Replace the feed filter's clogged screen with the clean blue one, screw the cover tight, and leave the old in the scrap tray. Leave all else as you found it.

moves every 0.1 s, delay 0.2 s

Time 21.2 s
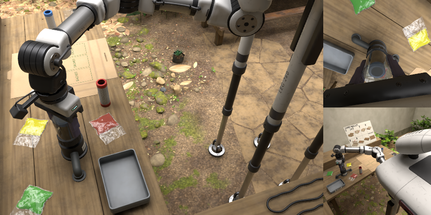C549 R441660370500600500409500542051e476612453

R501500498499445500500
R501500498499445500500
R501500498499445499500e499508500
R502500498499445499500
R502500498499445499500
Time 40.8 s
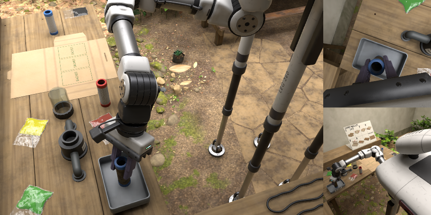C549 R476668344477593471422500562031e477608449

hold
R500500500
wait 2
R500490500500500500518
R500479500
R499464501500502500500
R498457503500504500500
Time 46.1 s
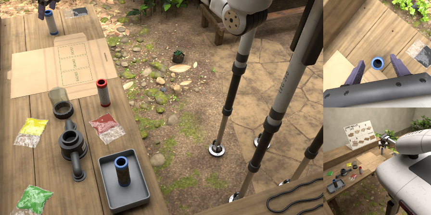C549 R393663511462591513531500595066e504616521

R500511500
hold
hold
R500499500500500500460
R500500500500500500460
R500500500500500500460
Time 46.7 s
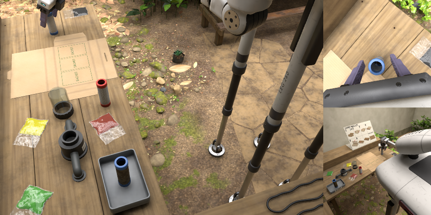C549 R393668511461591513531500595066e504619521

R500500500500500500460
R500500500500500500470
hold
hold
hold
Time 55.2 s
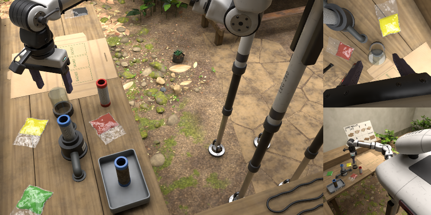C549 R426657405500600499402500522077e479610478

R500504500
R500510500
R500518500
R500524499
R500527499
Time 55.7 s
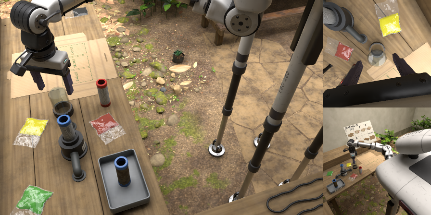C549 R426659405500600499402500522077e479610478

R500527500
R500524500
R501519500
R500512500
R500506500
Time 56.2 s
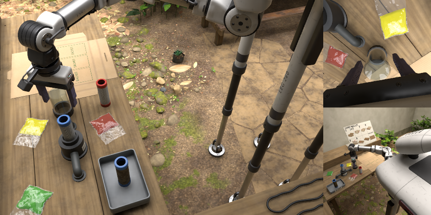C549 R426673405500600499402500522077e478617479

hold
hold
R500499500500500500461
hold
hold
hold
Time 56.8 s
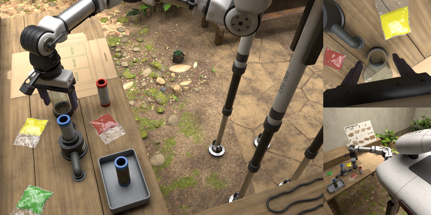C549 R426674405500600499402500522077e478618479

hold
hold
hold
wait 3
R500492500500497500500
R500482500500492500500
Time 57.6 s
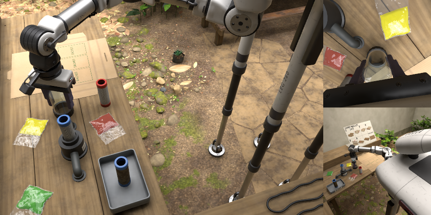C549 R426674405500600499402500522052e478618479

R499468500500482500500
R499459500500472500500
R500453500500465500500
R500451500500462500500
R500451499500461500500
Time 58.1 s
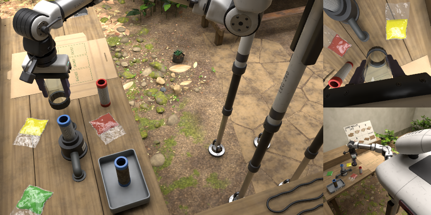C549 R426661405500600499400500493052e479613478

R501451496500461500500
R505455488500462500500
R509460479500462500500
R514472468500462500500
R517483461500461500500
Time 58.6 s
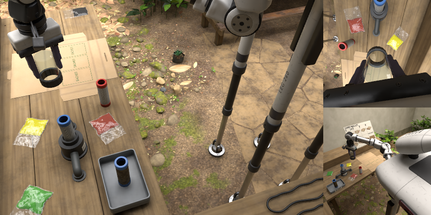C549 R428637402500600499427499432052e480603473

R519494456500461500500
R519499455500462500500
R518502456500464501500
R516502460500467501500
R513502469500474500500
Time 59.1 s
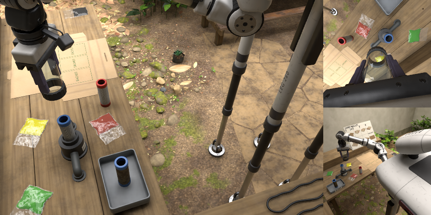C549 R436631382501600499485499401052e479601458

R509501479500482500500
R505501490499491500500
R502500496
R500500500500499500500
hold
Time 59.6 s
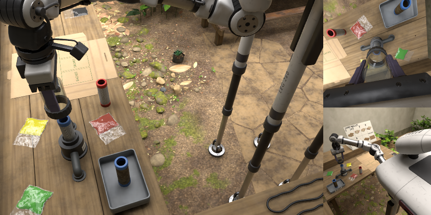C549 R441632370500600499520499402052e479601447

hold
hold
R500507500500495500500
R500516500500490500500
R500524500500485500500
R500526500500483500500e498507508
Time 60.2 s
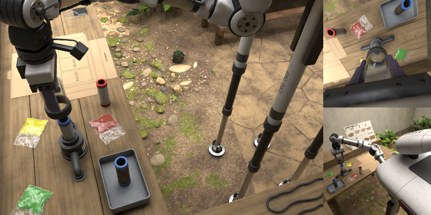C549 R441632370500600499522499403052e478602447

R501527500500482500500e498506508
R501528501500482500500
R500529500500482500500
R500528500500483500500
R500523500500485500500
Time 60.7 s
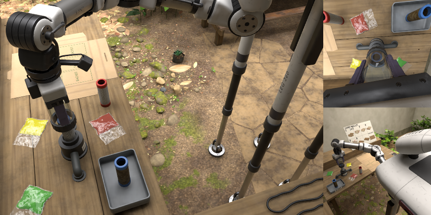C549 R441645370500600499549500413052e477607450

R500517500499488500500
R500510500500493500500
hold
R500500500500500500500
R500499500
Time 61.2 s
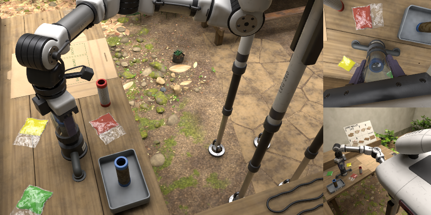C549 R441656370500600499568499427052e475613452

hold
R500501500
R500505501
R499508502
R500509501
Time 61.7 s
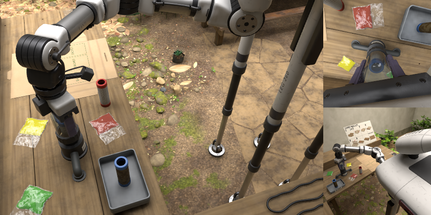C549 R441656370500600499568499427052e475613452

R500507500
hold
hold
R500502500500523500500
R500502500500546500500
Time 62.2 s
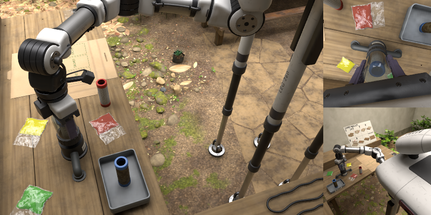C549 R441659370500600499568499427052e475614453

R500501500500558500500
R500501501500559499500
R500501501500560499500
R500501501500560499500
R500501501500560499500
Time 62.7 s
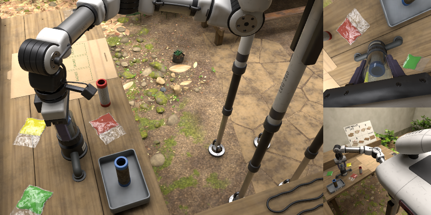C549 R441659370500600499505499400052e475612453

R500501501500560499500
R500501501500560499500
R500501501500560499500
R500501501500560499500
R500501501500559499500
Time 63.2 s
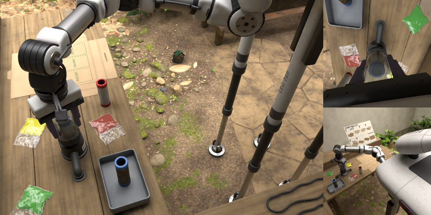C549 R441659370500600499416499446052e476609453

R500501501500559499500
R500501501500560499500
R500501501500560499500
R500501501500560499500
R500501501500560500500
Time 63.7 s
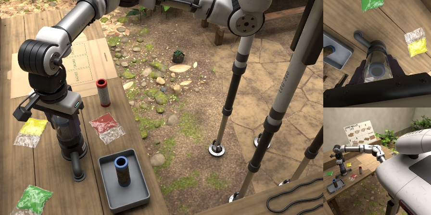C549 R441659370500600500416500554052e477605453

R500501501500560500500
R500500501500559500500
R500500501500559500500
R500500501500560500500
R500500501500560500500
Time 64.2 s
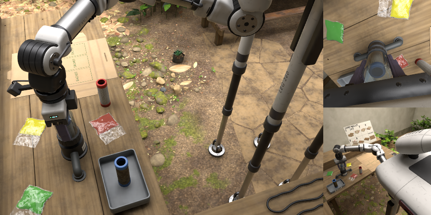C549 R441659370500600500493500600052e478602452

R500500501500559500500e501498501
R500500501500559500500
R500500501500560500500
R500500501500556500500
R500500501500537500500
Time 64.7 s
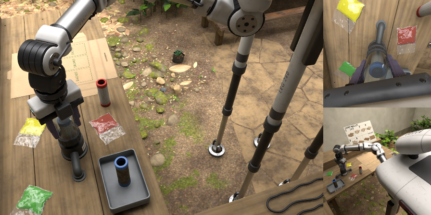C549 R441660370500600499582500557052e479599452

hold
hold
hold
R500500501500500500514
R500500501500500500511
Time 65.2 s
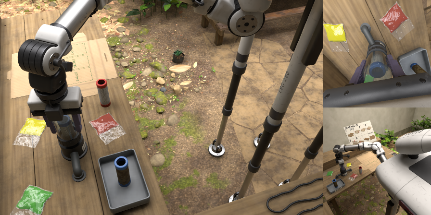C549 R441660370500600499600500507052e480596451

hold
hold
hold
hold
R500500500500488500500
R500500500500468500500
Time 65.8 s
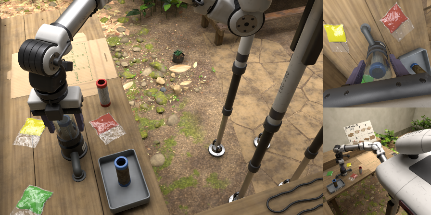C549 R441660371500600499600500507063e480596451

R500500500500452500500
R500500500500446500500
R500501500500445500500
R500500499500445500500
R500500499499446500500
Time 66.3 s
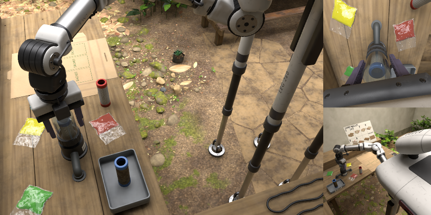C549 R441660370500600499581500559063e479599452

R500500499499446500500
R500501501500445500500
R500501500500445501500
R500500500500445500500
R500500500500446500500
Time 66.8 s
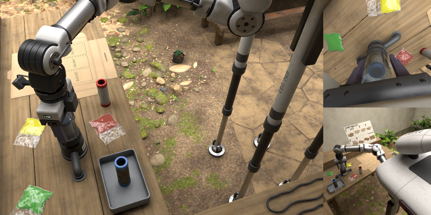C549 R441660370500600499498501600063e478604453

R500500500500446500500
R500500499499445500500
R500500500500445500500
R500500500500445500500
R500500500500445501500
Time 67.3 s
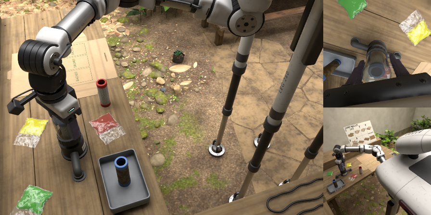C549 R441660370500600499417501556063e477607453

R500500500499445500500
R500500500500446500500
R500500500500446500500
R500500500500445500500
R500500500500445500500
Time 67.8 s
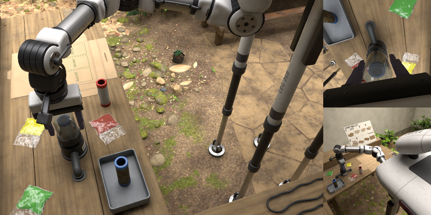C549 R441660371500600499406500465063e476610453

R500500500500445500500
R501501500500446500500
R500501500500457500500
R500500500500477500500
hold
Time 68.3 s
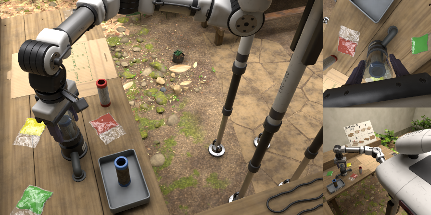C549 R441660371500600499475499403063e475613453

hold
R500500499500500500476
hold
R500500500
hold
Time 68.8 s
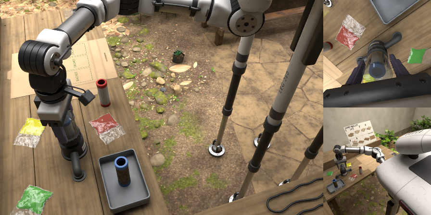C549 R441660370500600499495499400063e475613453

hold
hold
R500500500500512500500
R500500500500532500500
R500500500500548500500
R500500501500554500500
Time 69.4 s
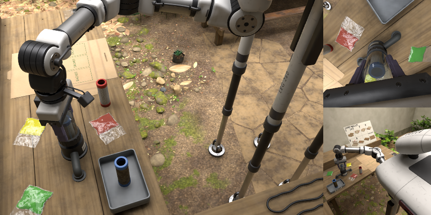C549 R441660370500600499485499401051e475613453

R500500501500555500500e500499501
R500500501500555500500
R500500501500555500500
R500500501500555500500
R500500501500555500500
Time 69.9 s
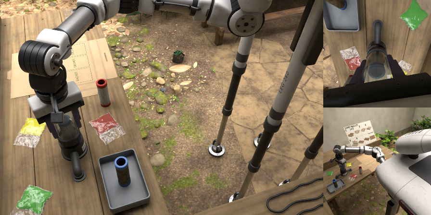C549 R441660370500600499411500454051e476612453

R500500501500555500500
R500500501500554499500
R500500501500554499500
R500500501500555499500
R500500501500555499500
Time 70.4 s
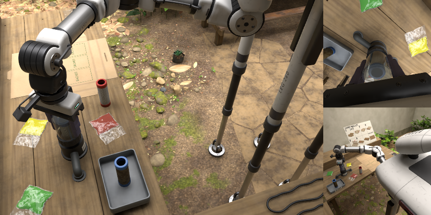C549 R441660370500600499411500546051e476609453

R500500501500555499500
R500500501500555499500
R500500501500555499500
R500500501500555499500
R500500501500555499500
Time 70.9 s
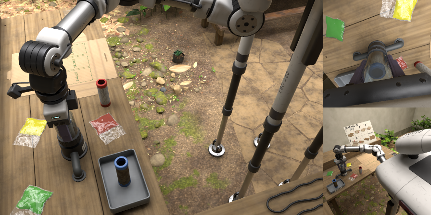C549 R441660370500600499486501599051e477605453

R500500501500555499500
R500500501500555499500
R500500501500555499500
R500500501499555499500
R500500501499555499500
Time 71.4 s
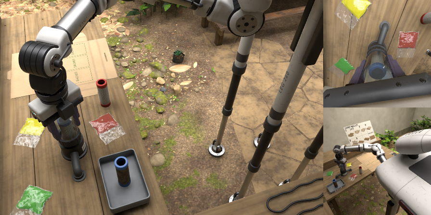C549 R441660370500600500573501568051e478601452

R500500501499543500500
R500499501499523500500
hold
hold
hold
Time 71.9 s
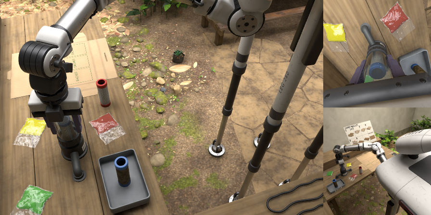C549 R441660370500600500600500507051e480597451

R500499501499500500515
R500499501499500500512
hold
hold
hold
hold
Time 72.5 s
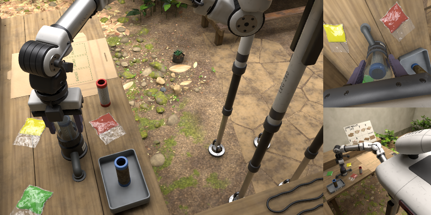C549 R441660371500600499600500506063e480597452

R500501499500488500500
R500501499500468500500
R500500500500452500500
R500500500500446500500
R500500500500445500500
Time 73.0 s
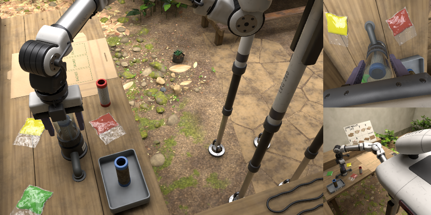C549 R441660370500600499594500534063e479598452

R500501500500445500500
R500500500500445500500
R500500500500445500500
R500500499500445501500
R500500499500446500500
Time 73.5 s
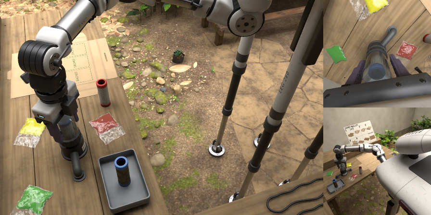C549 R441660371501600499526501597063e478603453

R500500500500446500500
R500500500500446500500
R500500500499445500500
R501500500499445500500
R500501500500445500500
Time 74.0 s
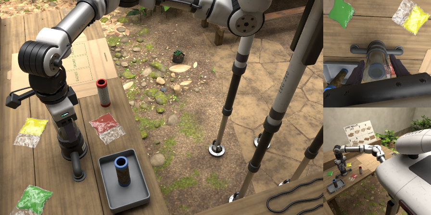C549 R441660370500600499437501577063e477607453

R500500500500445501500
R500500500500446500500
R500500500500446500500
R500500500500445500500
R500500500500445500500
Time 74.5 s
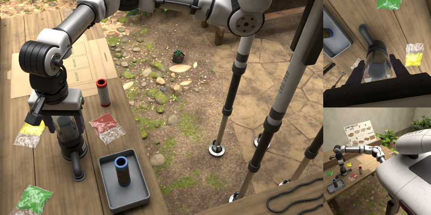C549 R441660370500600499400500493063e476610453

R500500500500445500500
R500500500500445500500
R500500500500445500500
R500500500500446500500
R500500500500457500500
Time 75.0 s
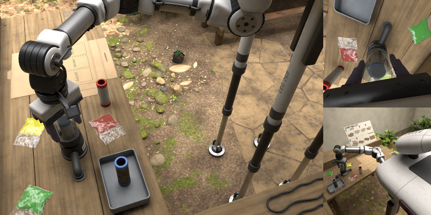C549 R441660370500600499449499414063e475612453

R500500499500477500500
hold
R500500500
R500500501500500500476
hold
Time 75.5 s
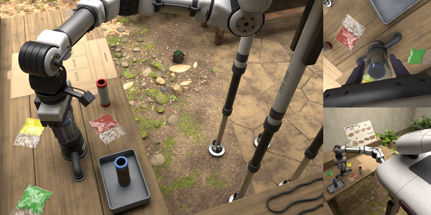C549 R441660370500600499495499400063e475614453

hold
hold
hold
hold
R500500500500512500500
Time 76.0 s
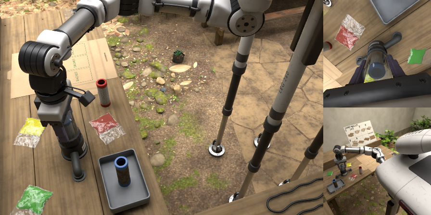C549 R441660370500600499495499400052e475614453

R500500500500532500500
R500500500500548500500
R500500501500554500500
R500500501500555500500
R500500501500555500500
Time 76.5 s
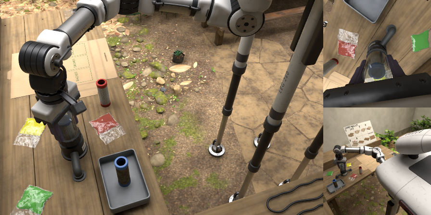C549 R441660370500600499451499413051e475613453

R500500501500555500500
R500500501500555499500e500499500
R500500501500555499500
R500500501500555499500
R500500501500555499500
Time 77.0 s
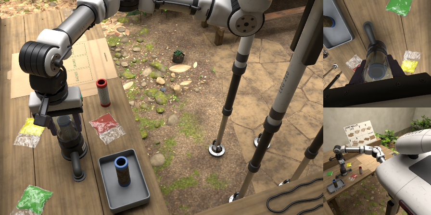C549 R441660370500600499400500490051e476611453

R500500501500555499500
R500500501500555499500
R500500501500554499500
R500500501500554499500
R500500501500555499500
